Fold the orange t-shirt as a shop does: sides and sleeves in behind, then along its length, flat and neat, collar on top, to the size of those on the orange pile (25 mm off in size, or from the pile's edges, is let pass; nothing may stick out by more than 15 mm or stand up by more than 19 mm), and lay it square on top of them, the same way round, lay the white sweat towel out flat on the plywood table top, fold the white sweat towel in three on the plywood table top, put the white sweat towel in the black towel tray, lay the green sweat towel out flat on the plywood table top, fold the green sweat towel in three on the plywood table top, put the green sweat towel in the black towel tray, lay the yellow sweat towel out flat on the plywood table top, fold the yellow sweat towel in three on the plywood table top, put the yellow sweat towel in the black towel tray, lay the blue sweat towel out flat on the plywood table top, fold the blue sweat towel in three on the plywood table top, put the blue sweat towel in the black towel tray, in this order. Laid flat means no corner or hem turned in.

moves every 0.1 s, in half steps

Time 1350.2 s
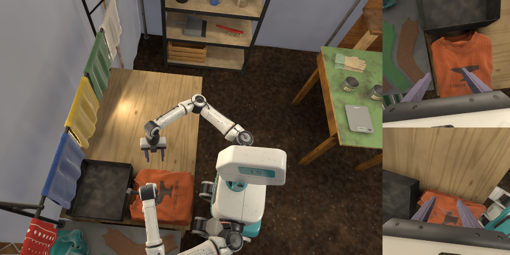C563 R470843368502596474600501509069e525793433 L471834305499600500506500600099e490783235

R528502532486504497500 L525482514
R528500527488504498508 L524482512498500501508
R528500527488504498500 L522484511498500501500
R526500526488504498507 L520486511501500502507
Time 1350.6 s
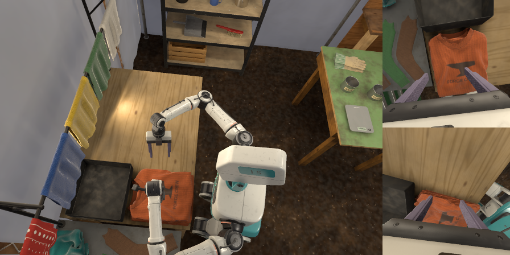C563 R476843375502594465600501506087e534797442 L476830308498600499506501600116e490780237

R523500525490504497500 L517488510
R522500523491502499506 L515488509500500500505
R522500521491502499500e532502521 L513490510
R518500519493502499500 L510492509501500502500
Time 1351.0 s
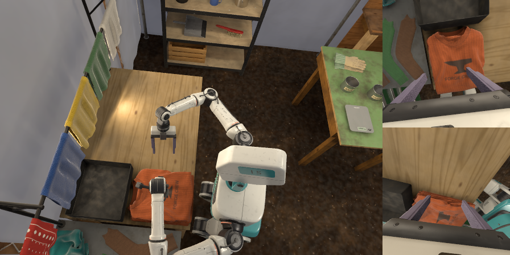C563 R481843380501591458600500504100e542799447 L479828311497600500506501600128e490778238

R510500509 L504494505
L501498502500500500500
R500500500
hold
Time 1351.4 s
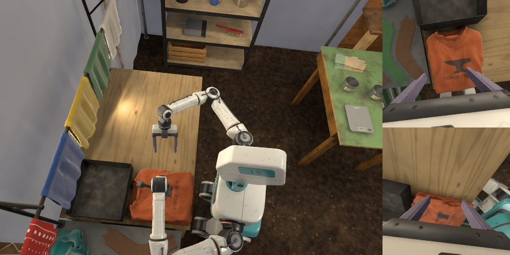C563 R482843381501590457600500503100e544799449 L480827311496600500506500600128e490778239

L501500502
L502500514
L502500527
L502500538
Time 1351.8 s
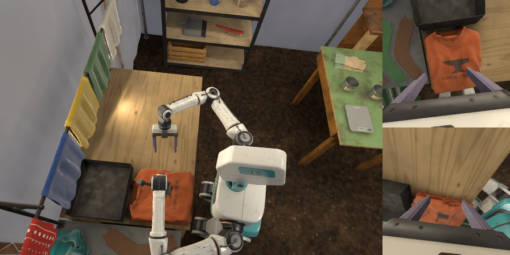C563 R482843381501590457600500503100e544799448 L480827314497600500506500600128e489778242

L503500546
L504500548
L503500546e495488541
L502500542e497488536
